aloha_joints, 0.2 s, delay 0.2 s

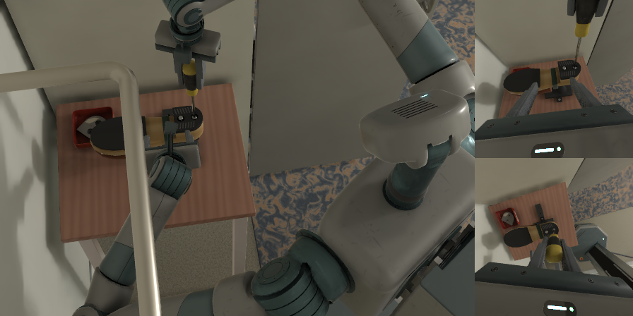R joints 112 13 -103 91 111 -82 132, 594 12 342, 1 1 -100, -85 -53 -1, 31. L joints 42 42 -48 136 -142 79 37, 576 111 218, 61 -41 -68, -56 -83 0, 84. Torso joints 711. Base. Camera -95 530 1586, 34 -33 -88, -68 -73 1
[0.741, 0.729, -0.846, 2.373, -2.474, 1.386, 0.651, 0.66, 1.947, 0.225, -1.796, 1.585, 1.932, -1.429, 2.311, 0.24, 0.711, 0.000, 0.000, 0.000]

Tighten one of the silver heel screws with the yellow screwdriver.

[0.743, 0.729, -0.845, 2.375, -2.472, 1.390, 0.652, 0.66, 1.968, 0.223, -1.813, 1.579, 1.956, -1.420, 2.482, 0.00, 0.710, 0.000, 0.000, 0.000]
